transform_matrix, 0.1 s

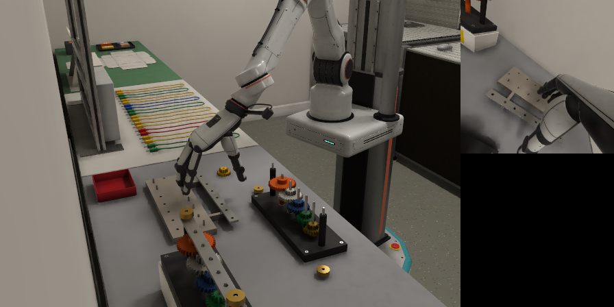R 697 138 867, -1 0 -100, 95 -31 -1, 136, tips 21 -14 176, 30 148 177, 6 146 179, -19 135 175, -40 128 154. Base. Camera 1369 1073 1452, -56 -72 -40, -78 63 -3
matrix: 0.307 0.952 -0.006 0.697 0.952 -0.307 0.002 0.138 0.000 -0.006 -1.000 0.867; gripper: 0.136; thumb: 0.021 -0.014 0.176; index: 0.030 0.148 0.177; middle: 0.006 0.146 0.179; ring: -0.019 0.135 0.175; little: -0.040 0.128 0.154
base: 0.000 0.000 0.000

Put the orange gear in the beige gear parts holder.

matrix: 0.308 0.951 -0.006 0.697 0.951 -0.308 0.001 0.138 -0.001 -0.006 -1.000 0.867; thumb: 0.021 -0.015 0.175; index: 0.030 0.149 0.177; middle: 0.006 0.149 0.178; ring: -0.018 0.149 0.173; little: -0.039 0.144 0.147
